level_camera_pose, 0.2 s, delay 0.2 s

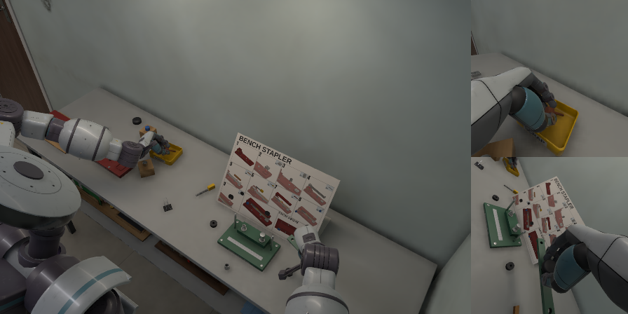R 243 1061 640, 27 95 14, -12 -11 99, 28, tips 23 33 153, 34 82 154, 9 81 154. L -296 1214 1261, 55 78 31, 34 13 -93, 11, tips 22 -41 153, 34 -71 154, 9 -75 155. Base. Camera 1250, 1 71 71, 100 -1 0
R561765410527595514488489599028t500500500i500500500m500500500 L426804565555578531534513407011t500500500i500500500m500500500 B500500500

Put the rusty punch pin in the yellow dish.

R561765410527595514488489599013t503531490i498484495m499486495 L426804565555578531534513407015t500502500i500498500m500498499
